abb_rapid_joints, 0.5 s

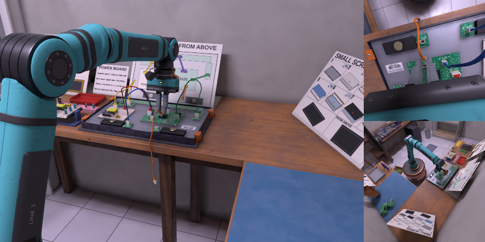R joints -2 18 85 -1 90 -7, 788 15 889, -23 -3 -97, -14 99 0, 11. Base. Camera -105 -508 1347, 81 40 -44, 44 -90 -1
MoveAbsJ [-1.6,18.3,84.7,-1.3,89.9,-6.5], vmax, fine, tool0;
g_MoveTo 10.9;
Set_base [0.0,0.0,0.0];

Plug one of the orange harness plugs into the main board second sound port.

MoveAbsJ [-1.6,18.4,84.6,-1.3,89.8,-6.5], vmax, fine, tool0;
g_MoveTo 0.0;
Set_base [0.0,-0.1,0.0];
